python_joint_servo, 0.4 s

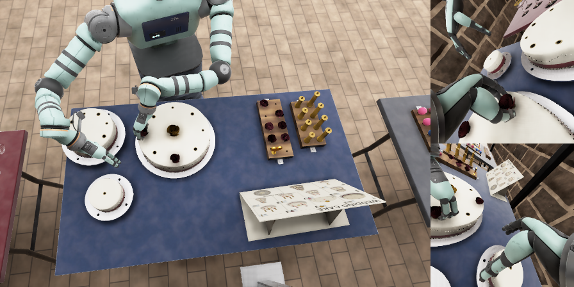R joints 42 65 2 94 118 -103 18, 550 -363 194, -7 11 -99, 81 59 1, 81, tips 13 -10 103, 18 89 104, 3 90 105. L joints 86 2 -60 83 66 -92 73, 460 -222 116, 0 0 -100, -71 70 0, 29, tips 13 -17 104, 18 -58 105, 3 -58 105. Torso joints 152. Base. Camera 991 -172 1117, -35 19 -92, 37 93 5
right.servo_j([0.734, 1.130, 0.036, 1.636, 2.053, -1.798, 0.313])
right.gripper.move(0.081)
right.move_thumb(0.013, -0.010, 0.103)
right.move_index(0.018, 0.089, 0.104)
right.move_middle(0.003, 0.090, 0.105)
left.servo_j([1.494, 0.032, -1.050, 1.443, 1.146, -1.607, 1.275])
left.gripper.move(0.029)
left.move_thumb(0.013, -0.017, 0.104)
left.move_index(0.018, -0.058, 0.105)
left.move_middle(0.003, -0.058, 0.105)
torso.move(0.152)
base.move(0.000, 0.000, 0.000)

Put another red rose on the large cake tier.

left.servo_j([1.478, 0.029, -1.062, 1.433, 1.122, -1.582, 1.265])
left.gripper.move(0.014)
left.move_thumb(0.013, -0.027, 0.102)
left.move_index(0.018, -0.053, 0.104)
left.move_middle(0.003, -0.055, 0.104)
